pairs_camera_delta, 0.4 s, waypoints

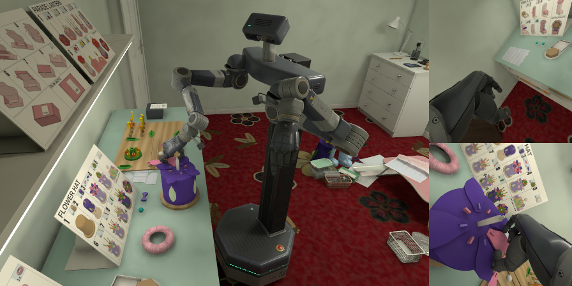R -193 84 1296, -14 66 74, -88 25 -39, 27, tips 16 19 107, 16 75 108, 6 45 65, -10 42 57, -22 41 52. L 185 69 861, -1 85 53, 31 -50 81, 26, tips 15 -18 125, 15 -75 126, 6 -44 74, -10 -40 66, -22 -39 60. Base. Camera 1730, 0 -85 -53

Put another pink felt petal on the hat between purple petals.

R: position x=-5 y=-11 z=-6 rotation rx=-0.3 ry=-2.1 rz=-1.4 grip=+7 thumb thumb_x=-1 thumb_y=-5 thumb_z=+3 index index_x=-1 index_y=+5 index_z=+3 middle middle_x=+0 middle_y=+0 middle_z=+5 ring ring_x=+0 ring_y=-1 ring_z=+3 little little_x=+0 little_y=-1 little_z=+3 | L: position x=+0 y=+0 z=+0 grip=+1 thumb thumb_x=+0 thumb_y=+0 thumb_z=+0 index index_x=+0 index_y=+0 index_z=+0 middle middle_x=+0 middle_y=+0 middle_z=-1 ring ring_x=+0 ring_y=+0 ring_z=+0 little little_x=+0 little_y=+0 little_z=+0
